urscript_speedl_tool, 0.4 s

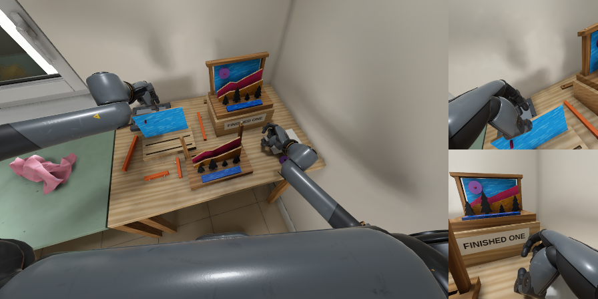R 172 589 443, -60 72 35, 30 -20 93, 11, tips 18 27 108, 26 65 109, 6 44 75, -13 41 66. L -264 435 482, 21 96 17, 29 11 -95, 18, tips 17 -30 124, 25 -64 125, 6 -64 125, -13 -40 67. Base. Head -4 57. Camera 636, 0 84 54, 100 0 0

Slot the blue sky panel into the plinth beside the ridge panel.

speedl(in_tool([0.000, 0.000, 0.000, 0.00, 0.00, 0.00]), a=5) # right
rq_move(226) # right
set_thumb([0.000, 0.000, 0.000]) # right
set_index([0.000, 0.000, 0.000]) # right
set_middle([0.000, 0.000, 0.000]) # right
set_ring([0.000, 0.000, 0.000]) # right
speedl(in_tool([-0.016, -0.002, 0.021, 0.02, 0.01, -0.01]), a=5) # left
rq_move(207) # left
set_thumb([0.000, 0.000, 0.000]) # left
set_index([0.000, 0.000, 0.000]) # left
set_middle([0.000, 0.000, 0.000]) # left
set_ring([0.000, 0.000, 0.000]) # left
set_base([0.000, 0.000, 0.000])
set_head([0.00, 0.00])
